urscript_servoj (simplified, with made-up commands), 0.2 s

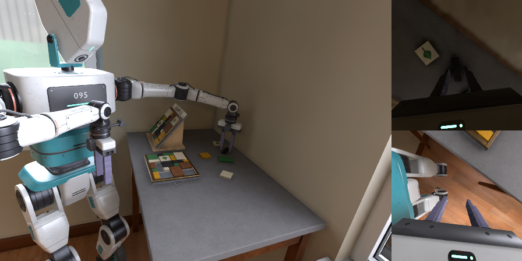R joints 90 11 -93 124 -92 88 30, 260 1 74, 0 0 -100, 99 -13 0, 60. L joints 85 71 -100 42 100 -80 -109, 416 689 22, -1 0 -100, 98 18 -1, 42. Torso joints 342. Base. Camera 918 -369 548, -53 77 -35, 80 60 9
right: servoj([1.5653, 0.1989, -1.6158, 2.1661, -1.6013, 1.5356, 0.5312])
right: rq_move(135)
left: servoj([1.4904, 1.2333, -1.7458, 0.7324, 1.7410, -1.3906, -1.9054])
left: rq_move(171)
set_torso([0.342])
set_base([0.000, 0.000, 0.0000])

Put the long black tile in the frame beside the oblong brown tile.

left: servoj([1.4914, 1.2464, -1.7441, 0.7539, 1.7383, -1.3809, -1.8972])
left: rq_move(226)
